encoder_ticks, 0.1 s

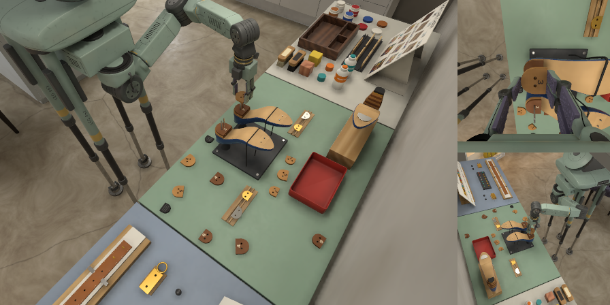R joints -91 112 73 106 64 99 -109, 595 240 996, 0 0 -100, 100 -1 0, 46. Torso joints 607. Base. Camera 1014 -433 1732, -34 47 -82, 82 58 0
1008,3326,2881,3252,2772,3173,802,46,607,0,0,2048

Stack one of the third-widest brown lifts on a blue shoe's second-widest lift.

1008,3324,2883,3254,2774,3171,802,37,607,0,0,2048
